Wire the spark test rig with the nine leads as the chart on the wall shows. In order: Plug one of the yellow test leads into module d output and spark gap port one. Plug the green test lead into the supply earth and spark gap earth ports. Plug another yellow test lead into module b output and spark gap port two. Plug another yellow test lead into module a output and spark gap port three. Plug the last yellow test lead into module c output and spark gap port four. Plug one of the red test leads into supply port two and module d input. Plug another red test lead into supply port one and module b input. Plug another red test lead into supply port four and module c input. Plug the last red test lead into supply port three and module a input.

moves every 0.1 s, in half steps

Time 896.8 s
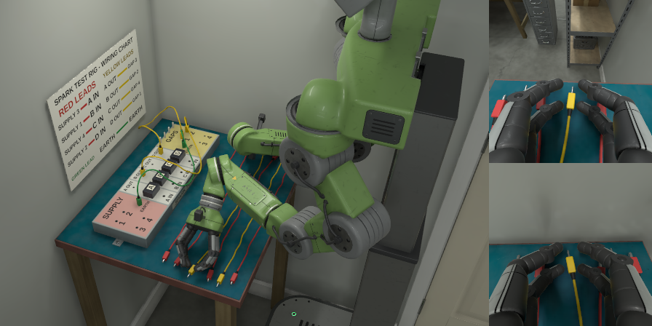C540 R519768590528564572593499464019t518482647i518518647m482518647r482483646e579728545 L470768464473564428406500535020t518518646i518482647m482482647r482517647e538723452

hold
hold
Lm500515494r500485494
hold
Lm500515494r500485494
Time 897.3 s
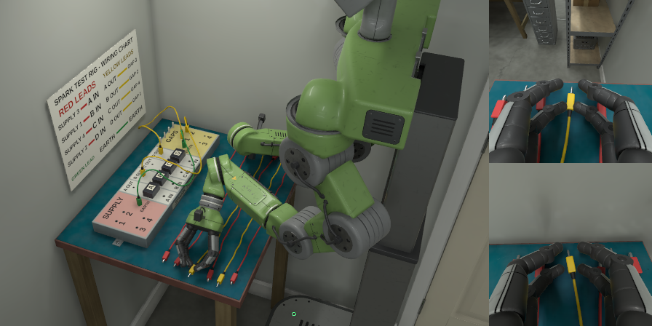C540 R519768590528564572593499464019t518482647i518518647m482518647r482483646e579728545 L470768464473564428406500535020t518518646i518482647m482488644r482512645e538723452

Lm500515493r500485493
hold
hold
hold
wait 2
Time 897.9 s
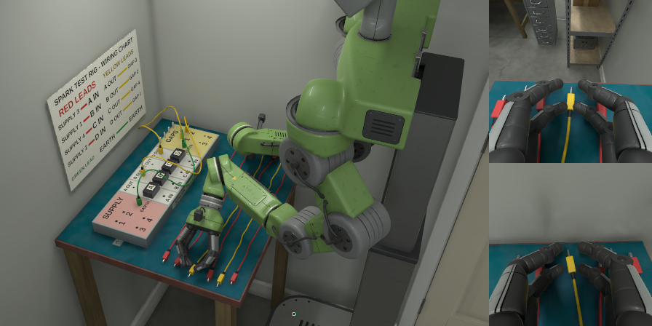C540 R519768590528564572593499464019t518482647i518518647m482518647r482483646e579728545 L470768464473564428406500535020t518518646i518482647m482489644r482512645e538723452

Rm500485494r500515494
hold
Rm500485494r500515494
Rm500485493r500515493
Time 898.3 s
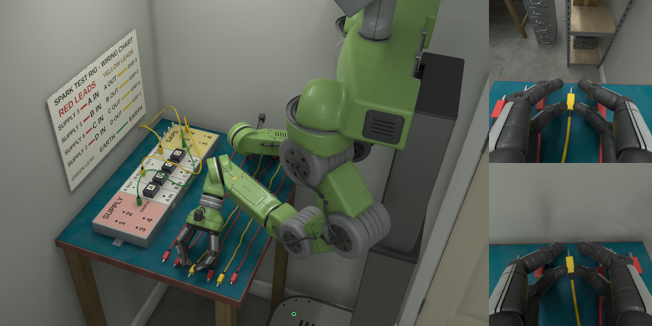C540 R519768590528564572593499464019t518482647i518518647m482512645r482488644e579728545 L470768464473564428406500535020t518518646i518482647m482489644r482512645e538723452

hold
hold
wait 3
R498492500 L500494500
R496486501 L498486501
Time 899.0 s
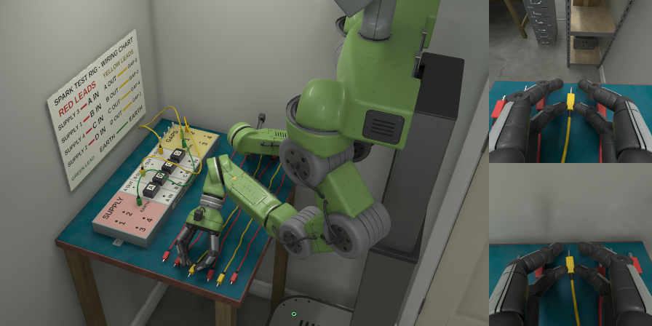C540 R519767590528564572593499464019t518482647i518518647m482512644r482489644e579727545 L470767464473564428406500535020t518518646i518482647m482489644r482512645e538723452

R493476502497502503500 L491476504506498501500
R487470503492506508500 L484468508512494501500
R479462503486512515500 L476462515520488501500
R470458505479516520500 L466460521527484498500
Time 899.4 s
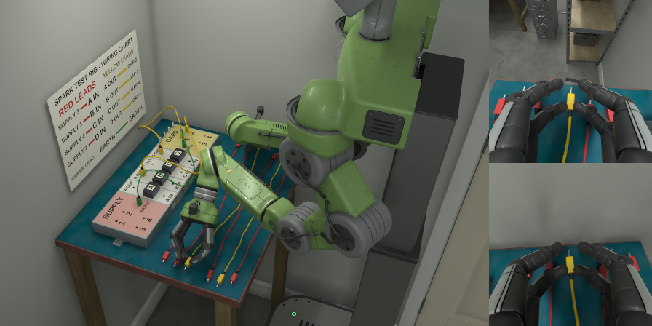C540 R516761590527570566592503460019t518482647i518518647m482512644r482489644e576725544 L467761466476570433405497530020t518518646i518482647m482489644r482512645e536721454

R461458507474520525500 L459458527535480498500e467484527
R454460510469524527500e474482504 L456458531543476500500e461482526
R451460509468526531500e473492508 L455460532545474501500e460478521
R448460510468526531500e473496510 L456462531545474501500e457478518
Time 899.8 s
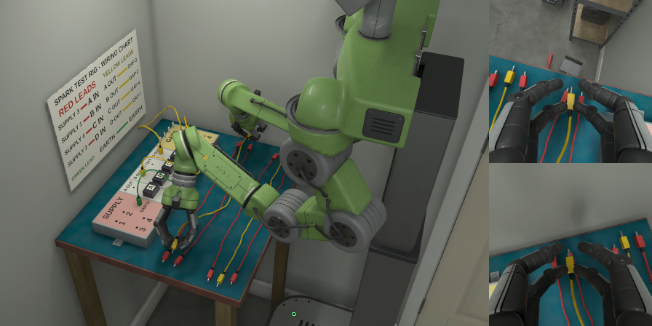C540 R507754591520587545582510444019t518482647i518518647m482512644r482489644e566721546 L457754473486587453401491512020t518518646i518482647m482489644r482512645e527716460

R446460510466526529500e470494513 L456462531545476501500e456480514
R449462508466526529500 L457462533545476501500
R457462500466526529500e475476517 L457464533545476501500e458482504
R469464491466526531500e489488512 L459466535545476501500e456490502
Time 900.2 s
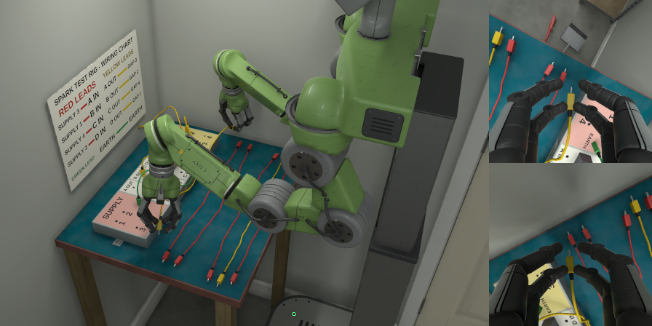C540 R496746592507598520568510427019t518482647i518518647m482512644r482489644e557715552 L447746481492598481401490490020t518518646i518482647m482489644r482512645e518711462

R475470486468526531500e498494510 L461470544544482498500e458492502
R477476486473526528500 L465474553542492498500
R477486492477524527500 L467486568538504497500
R474492496479524526500 L470494581536516496500
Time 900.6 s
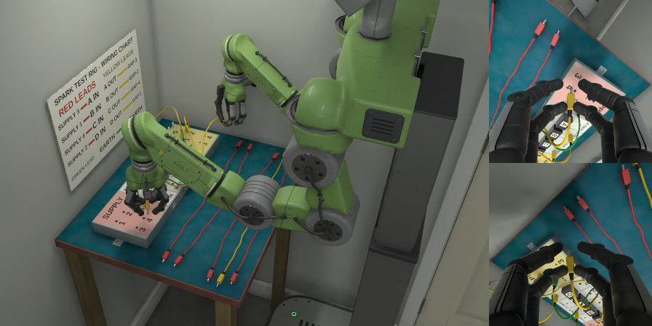C540 R490741589487599500551506414019t518482647i518518647m482512644r482489644e557714554 L439741493494599511402497481020t518518646i518482647m482489644r482512645e509709463

R468500495482524522500 L470502592532526495500
R461504493485524521500 L471506594530530495500
R460510495489524520500e502516499 L469510587528534496500
R464512496491522519500e505518497 L465514576528540496500e468504513
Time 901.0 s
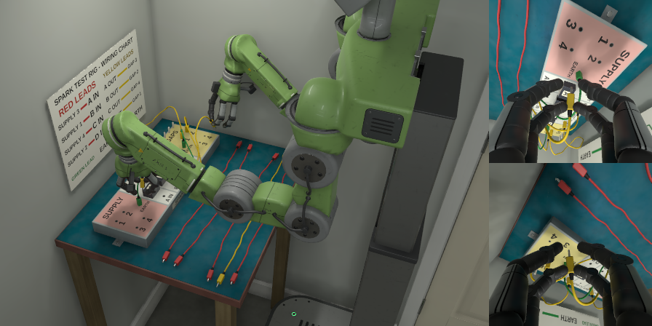C540 R481742588471595492534502406019t518482647i518518647m482512644r482489644e557717555 L432742513503595532400503502020t518518646i518482647m482489644r482512645e498709467

R467516498494520517500 L462518563523544497500
R470518503494520515500 L461520552519546498500
R474524506497518514500 L461526544518544500500
R478530507497516512500 L465534535516540502500
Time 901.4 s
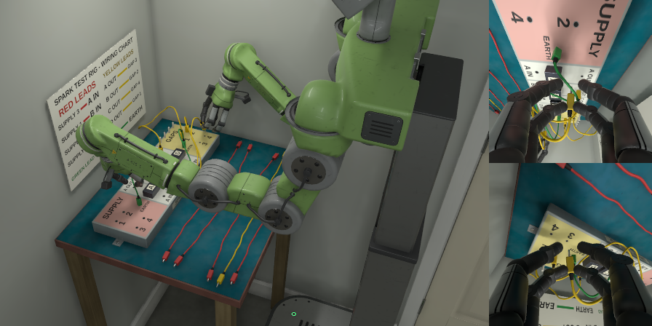C540 R474747588460592493520501402019t518482647i518518647m482512644r482489644e557722555 L423747525518589543406503534020t518518646i518482647m482489644r482512645e483705472

R480532506498512508500 L474534525512532503500
R485528505499508506500 L484532517508522502500
R494522501 L492526506504512501500
R502516499501504502500 L498518501503506503500
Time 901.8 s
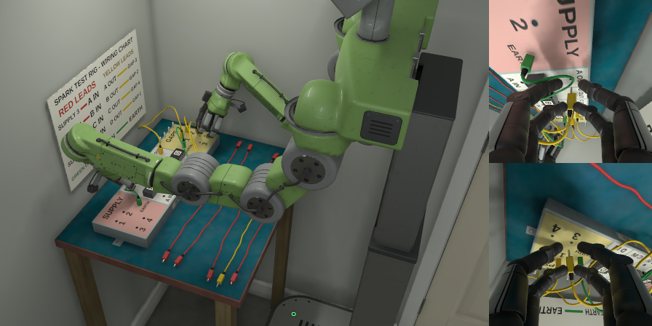C540 R470753589456590494513500401019t518482647i518518647m482512644r482489644e558726554 L419753529526586544413501550020t518518646i518481647m482489644r482512645e475703475

R505508497 L500510500
R503500497500500502500
L502500499
hold
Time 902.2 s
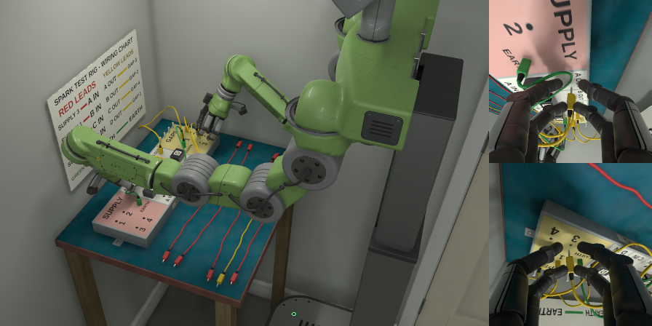C540 R470754589455589494513500401019t518482647i518518647m482512644r482489644e559727554 L419754529526586545414499551020t518518646i518481647m482489644r482512645e475704475

R502500500
hold
L502500499498500500500
R505504497494500499500 L503506497495500495500
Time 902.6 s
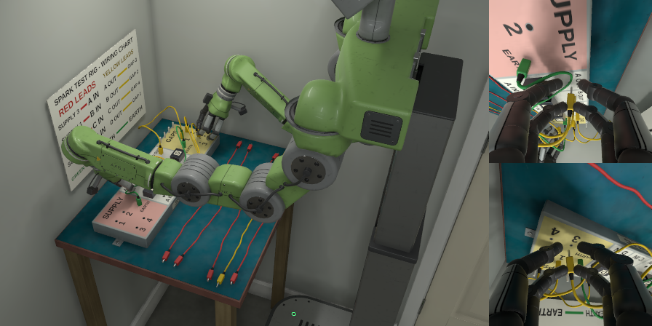C540 R470754589455589494513500401019t518482647i518518647m482512644r482489644e559727554 L419754529526586544414500551020t518518646i518481647m482489644r482512645e475704475

R507510496490500498500 L501510494494502492500
R505510497492500498500 L503510497495502495500
R500508498 L504508501
R499506498 L505506503
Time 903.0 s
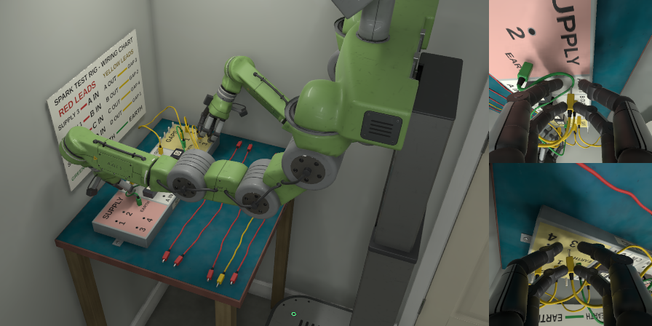C540 R471757589457590490513495401019t518482647i518518647m482512644r482489644e558727554 L419757529530586541414505551020t518518646i518482647m482489644r482512645e473702476

R497504497 L505504503
R494504499 L507506504
R496504499 L505508503
R500504498 L504508501
